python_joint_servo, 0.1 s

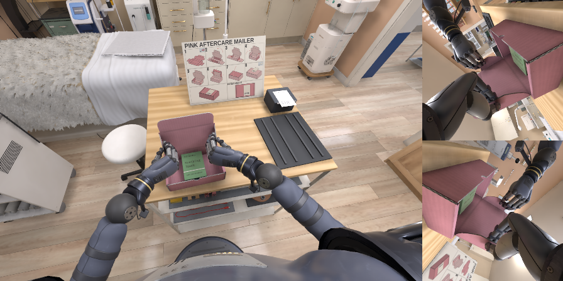R joints -8 30 -27 125 43 -21 -103, 470 -68 1033, 98 13 -16, -13 99 1, 0, tips 16 30 123, 20 43 123, 5 44 124, -13 47 122, -28 49 109. L joints -18 19 -18 129 34 -24 -105, 457 95 1032, 99 3 -17, -3 100 -1, 0, tips 16 -30 123, 20 -42 123, 4 -43 123, -13 -47 122, -28 -49 109. Torso joints 820. Base. Head -8 54. Camera 123 -10 1522, 58 -8 -81, -14 -99 0
right.servo_j([-0.132, 0.521, -0.466, 2.180, 0.746, -0.358, -1.803])
right.gripper.move(0.000)
right.move_thumb(0.016, 0.030, 0.123)
right.move_index(0.020, 0.043, 0.123)
right.move_middle(0.005, 0.044, 0.124)
right.move_ring(-0.013, 0.047, 0.122)
right.move_little(-0.028, 0.049, 0.109)
left.servo_j([-0.318, 0.337, -0.318, 2.255, 0.587, -0.417, -1.824])
left.gripper.move(0.000)
left.move_thumb(0.016, -0.030, 0.123)
left.move_index(0.020, -0.042, 0.123)
left.move_middle(0.004, -0.043, 0.123)
left.move_ring(-0.013, -0.047, 0.122)
left.move_little(-0.028, -0.049, 0.109)
torso.move(0.820)
base.move(0.000, 0.000, 0.000)
head.move(-0.141, 0.944)

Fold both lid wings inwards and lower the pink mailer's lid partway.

right.servo_j([-0.173, 0.544, -0.484, 2.179, 0.739, -0.300, -1.821])
right.move_thumb(0.017, 0.048, 0.118)
right.move_index(0.019, 0.033, 0.118)
right.move_middle(0.005, 0.041, 0.122)
left.servo_j([-0.362, 0.356, -0.337, 2.251, 0.576, -0.356, -1.844])
left.move_thumb(0.018, -0.048, 0.117)
left.move_index(0.019, -0.033, 0.118)
left.move_middle(0.004, -0.042, 0.122)
left.move_little(-0.028, -0.050, 0.109)
